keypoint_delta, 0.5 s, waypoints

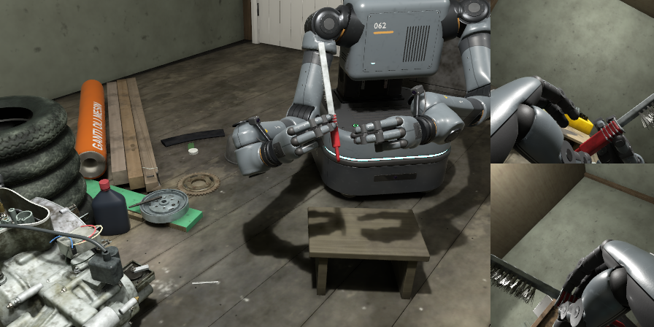R 158 388 859, 93 -38 4, -13 -41 -90, 11, tips 17 32 123, 25 60 124, 6 60 124, -14 43 56. L 223 410 840, -98 20 5, 13 42 90, 44, tips 16 -16 124, 26 -77 124, 6 -77 125, -13 -40 67. Camera 859, -2 49 87, 100 4 0

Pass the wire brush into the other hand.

R499500500499495489502505509t506539480i498480491m500480489r500500500 L495501502498496491500504506t500494500i500504500m500505500r500500500
